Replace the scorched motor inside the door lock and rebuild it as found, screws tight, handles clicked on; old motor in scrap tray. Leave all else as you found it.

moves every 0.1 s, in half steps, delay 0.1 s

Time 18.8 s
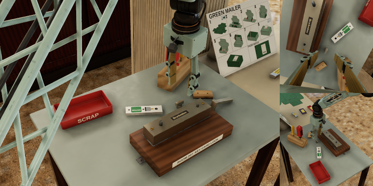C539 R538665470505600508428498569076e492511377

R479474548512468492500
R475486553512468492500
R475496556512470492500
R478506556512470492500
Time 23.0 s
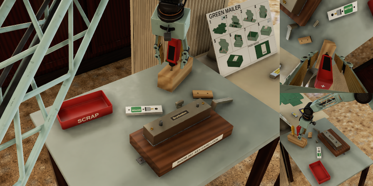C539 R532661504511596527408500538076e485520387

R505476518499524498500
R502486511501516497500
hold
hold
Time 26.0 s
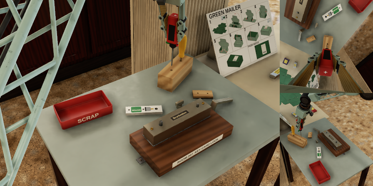C539 R532631504516595525416500555041e479507379

R473492395498500501500
R473496393
R474498394495500503500
R476498396
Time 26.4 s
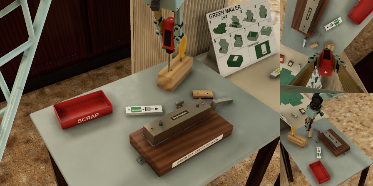C539 R526627483517595528416499555041e475489364

R473498395
R473498395
R473500395
R473498395495500503500
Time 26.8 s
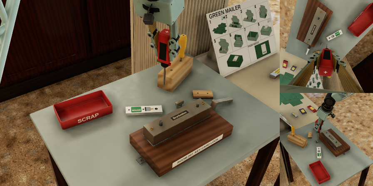C539 R521627461517595528416499555041e471476350

R474500397
R474498394
R474500394
R474500397
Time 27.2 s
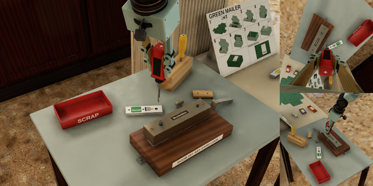C539 R515627439516595528416498554041e467466336

R476510410
R480520424
R490520456497500502500
R497512485
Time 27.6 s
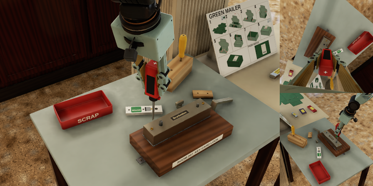C539 R510629419516595528416498555041e464460325

hold
hold
R501498502
hold
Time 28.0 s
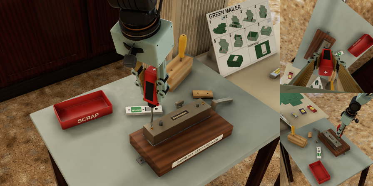C539 R509631417515595526416498555041e465460326

hold
hold
R499504498
R498510497501502497500
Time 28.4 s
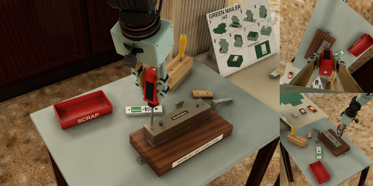C539 R509631417515595526416498554041e465460326

R498514497
R499514498
R500514500
R500514500
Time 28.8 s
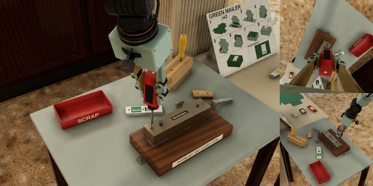C539 R509634417516595527417499555041e465461327

hold
hold
hold
hold
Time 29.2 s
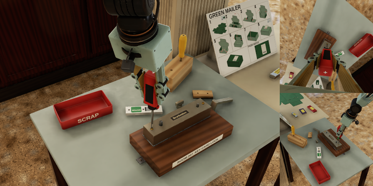C539 R509634417517595527417499555041e465461327

hold
hold
hold
hold
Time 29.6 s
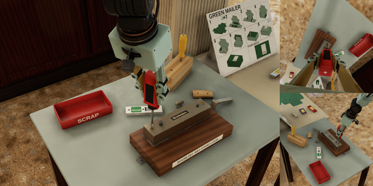C539 R509634417517595527417499555041e465461327

hold
hold
hold
hold
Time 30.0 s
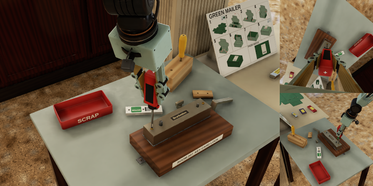C539 R509633417517595527417499555041e465461327

R499516498
hold
R497516499
hold
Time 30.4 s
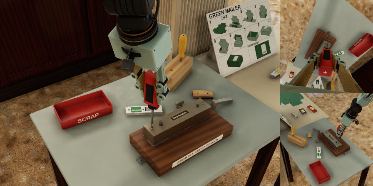C539 R509633417517595527417499555041e465461327

R500516500
R499516498
R499516498
hold
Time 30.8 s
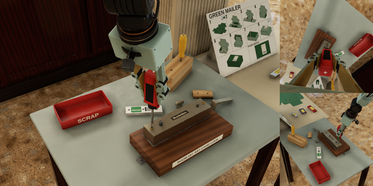C539 R509633417517595527417499555041e465461327

hold
hold
R499516498
hold
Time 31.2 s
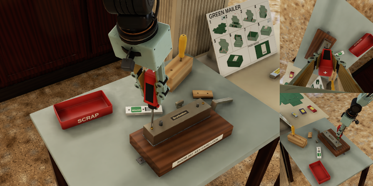C539 R509633417517595527417499555041e465461327

hold
hold
hold
R500512500
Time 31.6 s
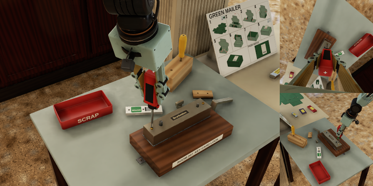C539 R509633417517595527417499555041e465461327

hold
hold
hold
hold
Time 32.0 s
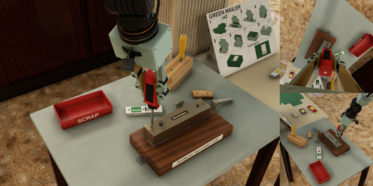C539 R509633417517595527417499555041e465461327

R499512498
hold
R499510498
hold
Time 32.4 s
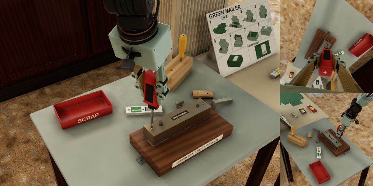C539 R509633417517595527417499555041e465461327

hold
hold
hold
R500492500
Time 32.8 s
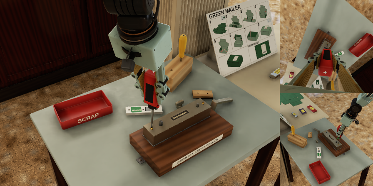C539 R509633417517595527417499555041e465461327

R505474504
R532462522
R562466542
R587484557
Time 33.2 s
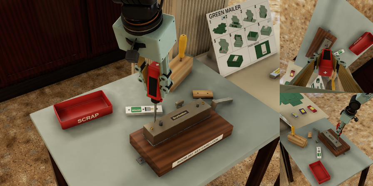C539 R513628420516595526417499555041e465460325

R593494563
R597498565
R597498565
R597498565
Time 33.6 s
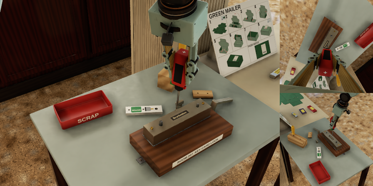C539 R533627433514596525416498555041e476467333

R596502563
R586514556
R570522547
R542520527
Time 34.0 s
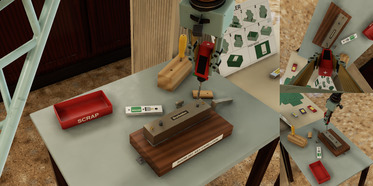C539 R552629445514596525417498555041e487477343

R513512508
R497502499
hold
hold
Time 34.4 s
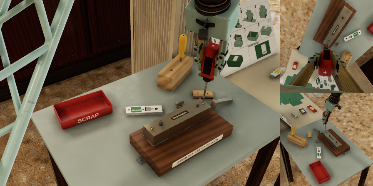C539 R555631448516595527417499555041e490480346

hold
R500504500502500499500
R499512498
R499516498
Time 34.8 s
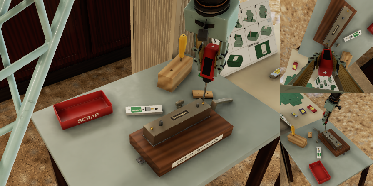C539 R555632448517595527417499555041e490480346

R500514500
R500512500
R500512500500500500500
hold
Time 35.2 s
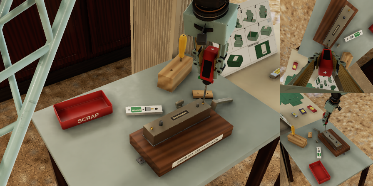C539 R555634448517595527417499555041e491481346

R500514500
hold
hold
hold
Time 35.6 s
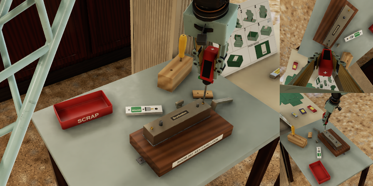C539 R555634448517595528417499555041e491481346

hold
hold
R500514500
hold
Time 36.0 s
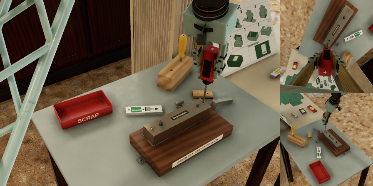C539 R555634448517595527417499555041e491481346

R500514500
hold
hold
R500514500
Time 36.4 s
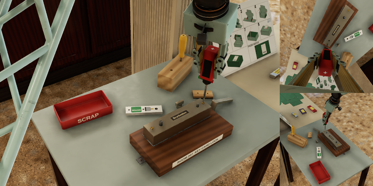C539 R555633448517595528417499555041e490481346

hold
hold
hold
R500514500
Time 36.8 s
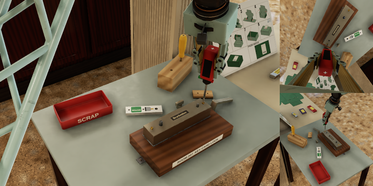C539 R555633448517595528417499555041e490481346

hold
hold
hold
hold
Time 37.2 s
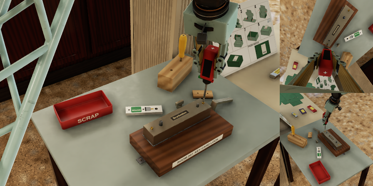C539 R555633448517595528417499555041e490481346

hold
R500514500
hold
hold
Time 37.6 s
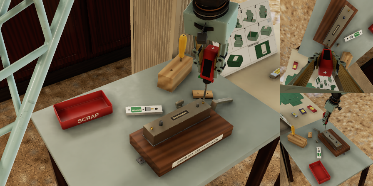C539 R555633448517594528417499555041e490480346

hold
hold
hold
hold
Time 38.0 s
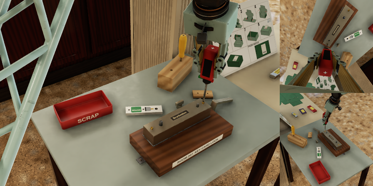C539 R555633448517594528417499555041e490480346

R500514500
hold
hold
R500512500
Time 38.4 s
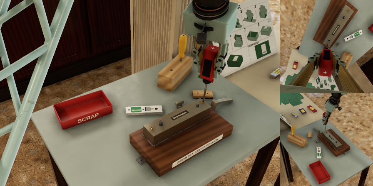C539 R555633448518594528417499555041e490480346

R500510500
hold
hold
hold
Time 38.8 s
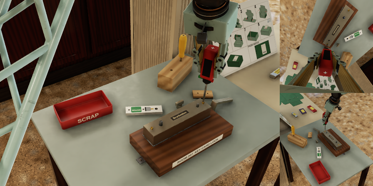C539 R555633448517595527417499555041e490481346

R499494498
R498478504
R488468532
R477468562
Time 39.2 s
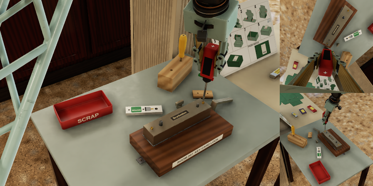C539 R555630448517595528417499555041e490480345

R468484585
R466492593
R466498596
R464498597
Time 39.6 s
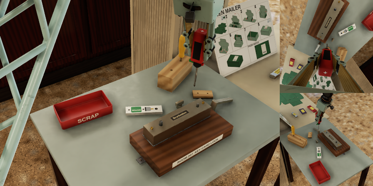C539 R548627466517595525417500555041e486485354

R463498595
R465500594
R465500594
R467502594
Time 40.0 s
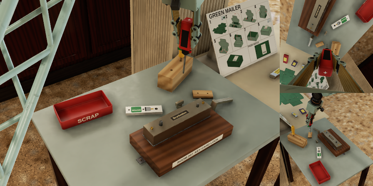C539 R541627487517595525417500555041e483494366

R466512593
R469526583
R479542558
R490546528
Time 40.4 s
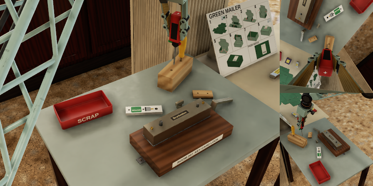C539 R534631505517595525417500555041e480507379

R498532508
R498510501
hold
hold
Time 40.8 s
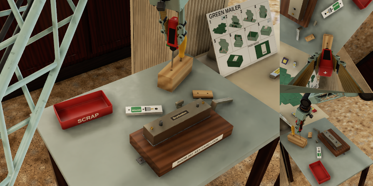C539 R533637507517595527417499555041e480511382

hold
R499506498500498500500
R499512498
R500518500
R500522500
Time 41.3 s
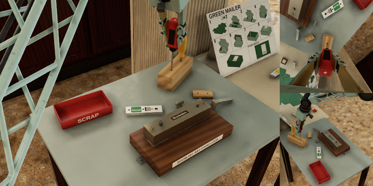C539 R533638507517595527416499554041e480512382

R500532500
R500542500
R499546498
R499548498
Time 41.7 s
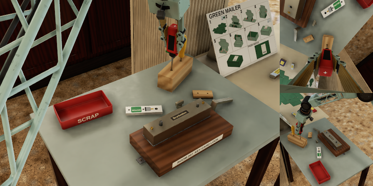C539 R533645507517595527416499554041e481515384

R499542498
R499532498
R499514498500500500500
hold
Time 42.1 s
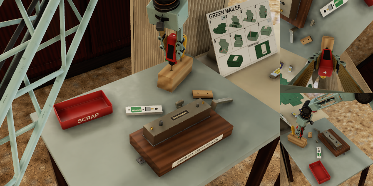C539 R533655507517594528416499554041e482518386

hold
hold
R500500500500500500523
hold
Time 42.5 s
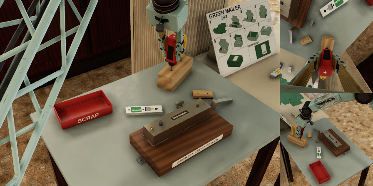C539 R533655507517594528416499554041e482518387

hold
hold
hold
hold
